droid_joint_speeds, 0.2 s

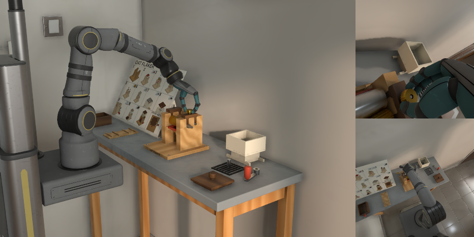R joints -26 4 -25 109 -38 55 81, 473 -70 163, 0 1 -100, 50 -87 -1, 18, tips 13 25 104, 21 54 105, 6 56 105. Torso joints 460. Base. Camera -492 -1412 610, 54 79 -28, 83 -56 -1

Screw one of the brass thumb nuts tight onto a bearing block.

[0.07, 0.86, -0.05, -1.02, 0.60, 1.33, 1.32, 0.97, 0.000, 0.000, 0.000, 0.000, 0.000, 0.000, 0.000, 0.000, 0.000, 0.000, 0.000, 0.000, 0.00]
